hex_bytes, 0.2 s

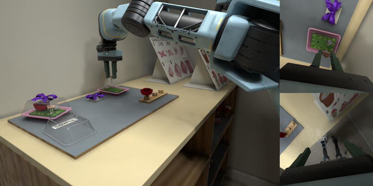R 370 -39 835, 0 100 0, 90 0 43, 110. L -138 170 884, 2 100 1, -86 1 52, 29. Base. Camera 259, 0 28 96, 100 1 0

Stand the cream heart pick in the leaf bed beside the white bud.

80080080080080080000081083080E7F48047FEC33800800800
